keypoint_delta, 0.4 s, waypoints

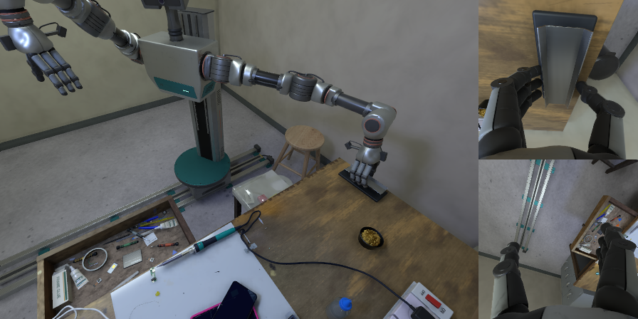R -548 281 624, 0 100 0, 89 0 -46, 126, tips 0 -75 145, 23 74 147, 0 74 147, -23 74 147. L 504 635 565, 14 97 -22, 83 1 56, 56, tips 0 39 145, 23 -32 147, 0 -34 147, -23 -35 147. Base. Camera 1437, 1 69 72, 100 -1 0

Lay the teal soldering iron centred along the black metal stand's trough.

R500500500 L494472505511500508490500494t500504500i500491500m500492500r500494500 B500500500
